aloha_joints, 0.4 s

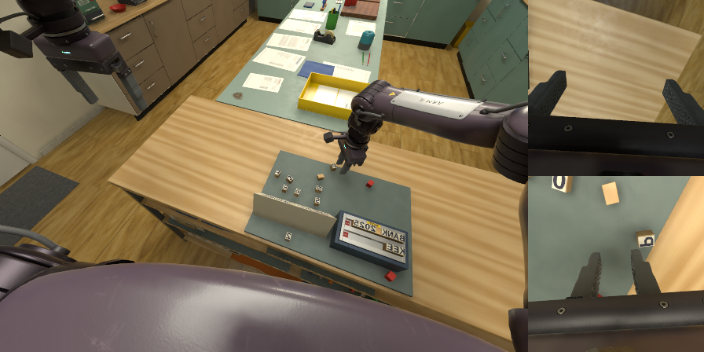R joints 95 20 -123 63 -64 18 -148, 597 -181 85, -1 0 -100, 97 25 -1, 33. L joints -9 139 13 101 -77 47 116, 433 398 396, 0 0 -100, 0 100 0, 110. Torso joints 823. Base. Camera 127 15 662, 54 10 -83, 19 -98 0
[-0.163, 2.432, 0.222, 1.756, -1.339, 0.821, 2.033, 1.00, 1.665, 0.342, -2.143, 1.102, -1.122, 0.317, -2.591, 0.30, 0.823, 0.000, 0.000, 0.000]

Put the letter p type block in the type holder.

[-0.158, 2.431, 0.223, 1.761, -1.341, 0.822, 2.035, 1.00, 1.583, 0.149, -2.217, 0.772, -1.094, 0.452, -2.724, 0.30, 0.823, 0.000, 0.000, 0.000]
